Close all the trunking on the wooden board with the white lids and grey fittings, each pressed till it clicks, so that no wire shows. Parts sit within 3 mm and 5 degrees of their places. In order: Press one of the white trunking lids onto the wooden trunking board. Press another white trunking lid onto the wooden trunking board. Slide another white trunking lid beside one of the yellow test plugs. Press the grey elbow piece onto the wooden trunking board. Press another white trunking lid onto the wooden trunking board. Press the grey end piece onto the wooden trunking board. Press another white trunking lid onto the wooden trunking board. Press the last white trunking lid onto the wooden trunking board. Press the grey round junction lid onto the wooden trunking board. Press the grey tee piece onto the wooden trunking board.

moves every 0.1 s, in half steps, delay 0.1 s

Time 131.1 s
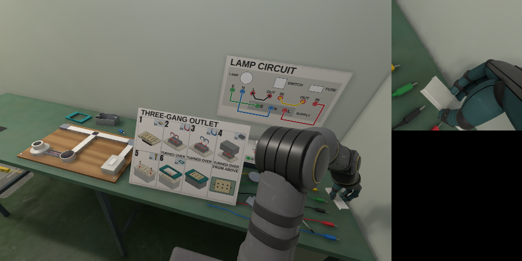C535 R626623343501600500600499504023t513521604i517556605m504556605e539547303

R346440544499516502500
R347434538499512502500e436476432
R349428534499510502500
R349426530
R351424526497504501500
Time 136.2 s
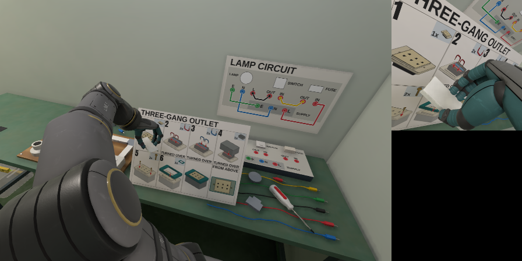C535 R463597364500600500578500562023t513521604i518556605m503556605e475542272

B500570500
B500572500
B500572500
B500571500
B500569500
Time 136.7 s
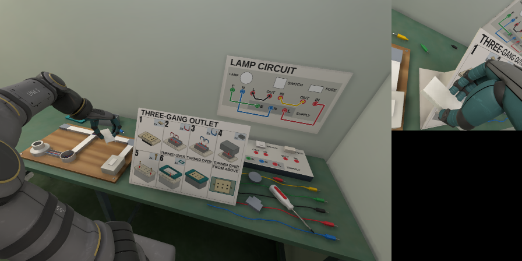C535 R426597373500600500578500562023t513521604i518556605m503556605e439542281

B501566501
B501562501
B500557500
B500551500
B500544500
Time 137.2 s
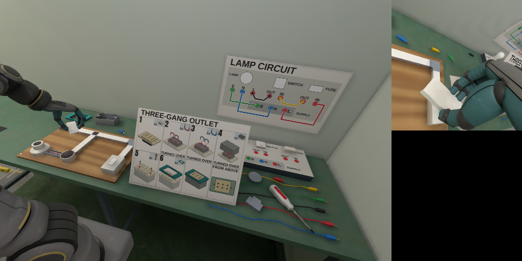C535 R393597381500600500578500562023t513521604i518556605m503556605e405542289

B500536500
B500529500
B500521500
B500512500
hold
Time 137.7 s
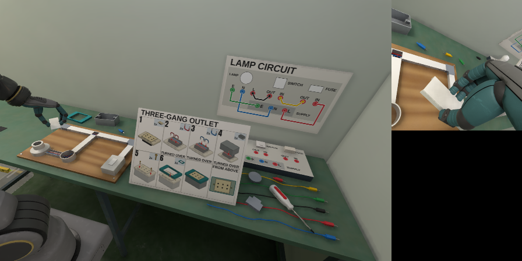C535 R378597385500600499578500562023t513521604i518556605m503556605e388542293

hold
hold
hold
R487518507501488503500
R474540516501474507500
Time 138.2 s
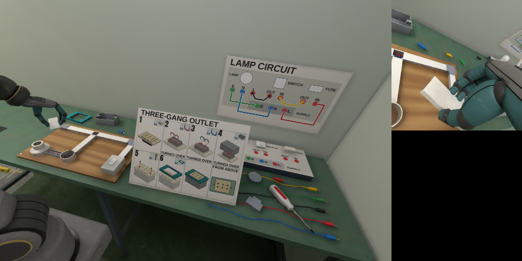C535 R377597385500600500578500562023t513521604i518556605m503556605e386542294

R452570525500456513500
R436594535500442518500
R421610541498432521500
R418616544497428523500
R424620540496432522500
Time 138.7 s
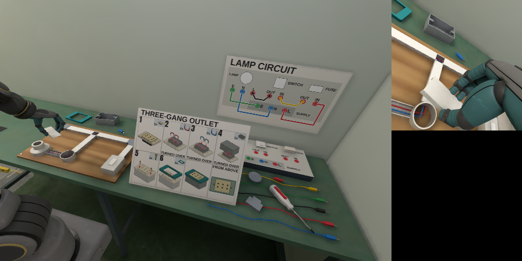C535 R365614391491600497552508585023t513521604i518556605m503556605e388541298

R435620537495440520500
R458606526496460516500t502515496m500493497
R479586514498478513500
R493554505
hold
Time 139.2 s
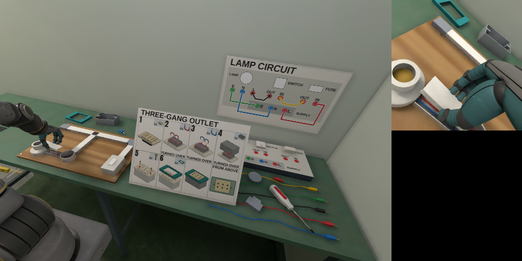C535 R354635396482598489521515597022t514521605i518556605m503556605e382545311

hold
R503502499499500502500
hold
hold
hold
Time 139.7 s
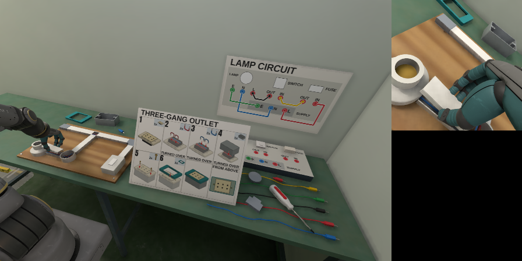C535 R354637396481598489520515597022t514521605i518556605m503556605e382546313

hold
R502498501
R500498500
hold
Rt500515496m500495498
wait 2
R504502502500498500500
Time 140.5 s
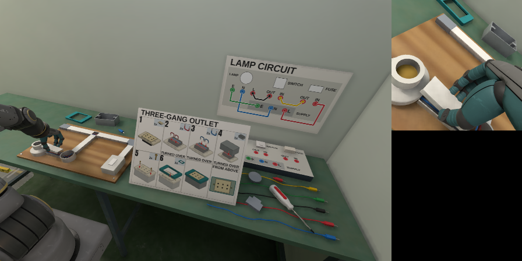C535 R354637396481598489520515597022t513521605i518556605m503556605e382546313

R505506503500496500500
R508512502
R509516500
R505514498502510501500
R504508497504520500500
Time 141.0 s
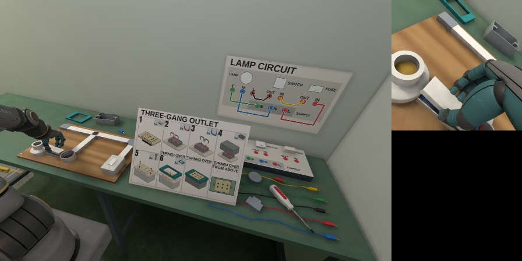C535 R355639396481598489519515597022t513521605i518556605m503556605e382546314

R502504496510518498500
R503502495513510497500
R503502495515502496500
R503502495516498495500
R504502493518494496500
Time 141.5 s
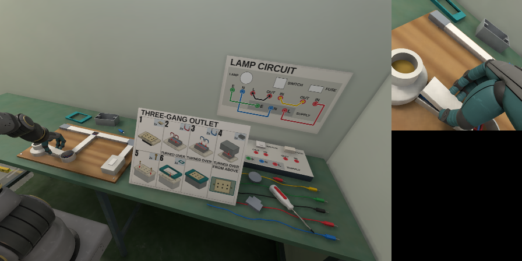C535 R355641396482598497527508596023t513521604i518556605m503556605e377548310

R506502492518492496500
R504506496510490485500
R498510499502492474500
R497514501495496470500
R497512501495498475500
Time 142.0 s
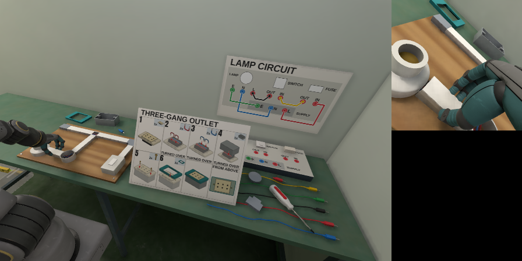C535 R355642395492600504521498598023t513521605i518556605m503556605e373550305

hold
hold
R502502501499500497500t499515496
hold
hold
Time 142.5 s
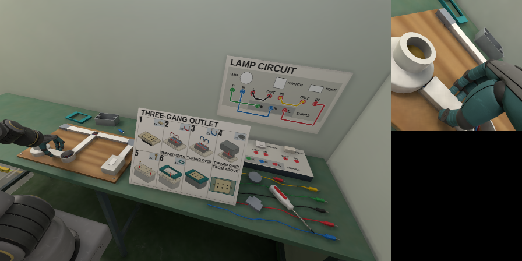C535 R355643395501600502521498598022t513521605i518556605m503556604e368553304

hold
R502506501t500522493i500485495m501492498
R502512501t501526491i500483494m501491497
R502516501t501527491
R502518501m500491497
R502520501
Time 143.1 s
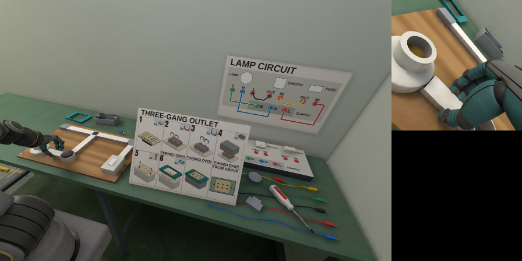C535 R355644395501600502521498598022t513521605i519555605m504555604e368554304

R502520501
Rt503528490
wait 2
R503512499t502522493i498488496m501494498
R502508501t500508498i499496499m500498499
R502504501t500499500i500501500m500501500
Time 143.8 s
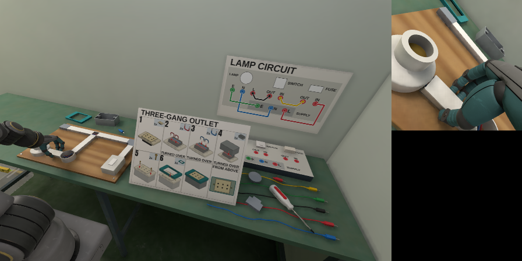C535 R355644395501600502521498598022t513521605i518555605m503555604e368554305

R502500501500500500500t500499500i501501500
R502496501t500498500i501502500m500502500
R502488501t500498500i501502500m500502500
R502468501t500495499i500506500m500506500
R505442503t500490500i499511501m500511501
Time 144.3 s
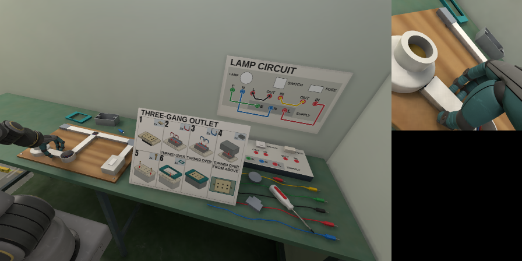C535 R355643395501600502521498598028t513517605i520558605m503558604e368554304

R526410511500496500500t500486500i499516501m500516501
R554390522500494500500t500484500i499518500m500518501
R591392537500490500500t500488500m500513500
R619406548500486500500
R639420554498484499500
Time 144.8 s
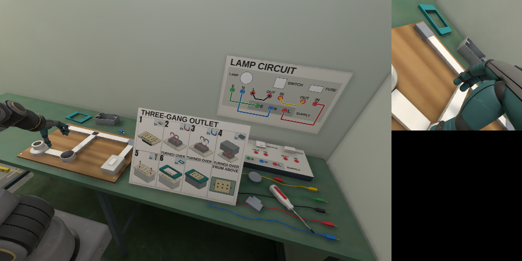C535 R364625399501600503517497598068t513499605i518579605m503579605e379545303

R645426555498484499500
R648426549498484499500
R649424541500484500500
R650420530500484500500
R649416519500486500500
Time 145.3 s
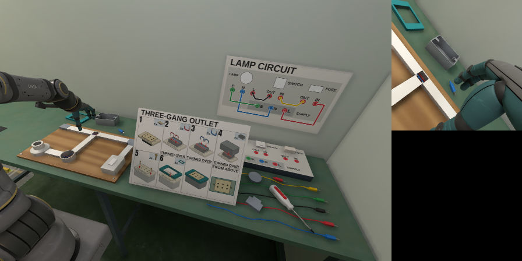C535 R393609409500600501506499600071t513497605i518580605m503580605e402538308

R648414504500486500500
R646412490500486500500
R644412480500488500500
R646414472498488499500
R647420470498488499500
